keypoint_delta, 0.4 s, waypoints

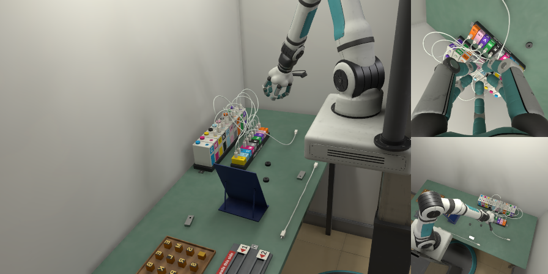R 227 675 1581, -25 88 40, -73 10 -67, 28, tips 0 -22 147, 21 -7 147, 13 18 146, -13 18 147, -21 -6 146. Base. Camera 1775, -5 48 88, 99 10 0

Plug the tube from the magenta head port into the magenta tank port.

R525540507553485520558509523t500500500i500500499m500500500r500500500l500500500 B500500500
